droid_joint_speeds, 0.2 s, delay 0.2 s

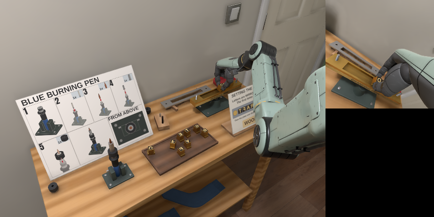R joints 24 26 82 26 -71 -38, 726 -175 937, 14 2 -99, 97 22 14, 5, tips 20 39 149, 22 72 151, 8 54 76, -14 52 67. Torso joints 716. Base. Camera -63 294 1532, 75 -19 -63, -26 -96 -2

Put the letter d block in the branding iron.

[-0.05, 0.11, -0.14, -0.15, -0.09, 0.06, 1.00, 0.000, 0.000, 0.000, 0.000, 0.000, 0.000, 0.000, 0.000, 0.000, 0.000, 0.000, 0.000, 0.000, 0.000, 0.000, 0.00]
